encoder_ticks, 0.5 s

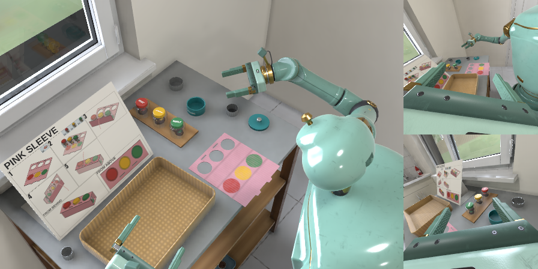R joints -11 54 41 114 -87 50 -50, 515 -448 200, 88 43 -21, 43 -90 -5, 97. L joints 61 54 -16 104 -71 94 -101, 477 204 338, -7 -98 -17, -90 13 -41, 110. Torso joints 198. Base. Camera 243 558 1189, 22 -60 -77, -94 -34 -1
1923,2662,2517,3346,1053,2614,1474,97,2745,2658,1865,3228,1243,3122,904,110,198,0,0,2048

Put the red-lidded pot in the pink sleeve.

2290,2823,2036,3225,745,2446,1931,84,2745,2658,1865,3227,1243,3123,903,110,198,0,0,2048
